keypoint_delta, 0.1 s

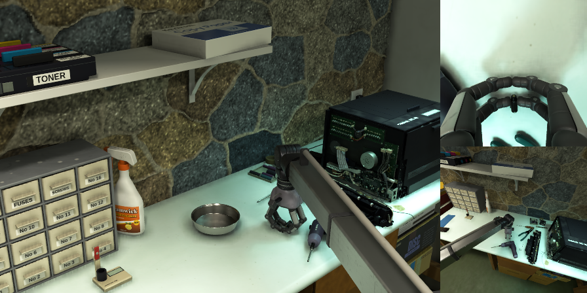R 203 862 1446, 0 100 0, -81 0 58, 0, tips 18 -8 130, 18 5 130, -18 12 130, -18 -12 130. Camera 860, 0 38 93, 100 -1 0

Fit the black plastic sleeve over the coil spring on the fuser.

R500499500t500502499i500496498m500496498r500503498
